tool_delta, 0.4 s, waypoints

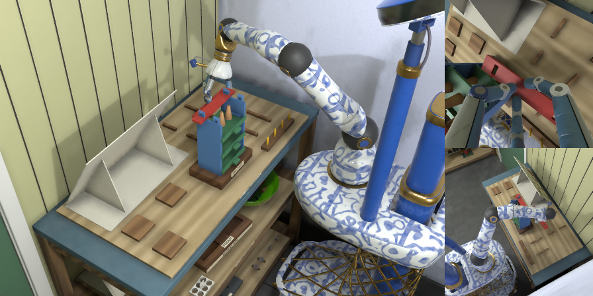R -34 1099 1475, -24 91 -33, 46 40 79, 22, tips 0 -13 142, 20 7 145, -21 7 145. Base. Camera 1290, 0 67 75, 100 0 0

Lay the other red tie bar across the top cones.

R490422391500505498485i489498496m511498496
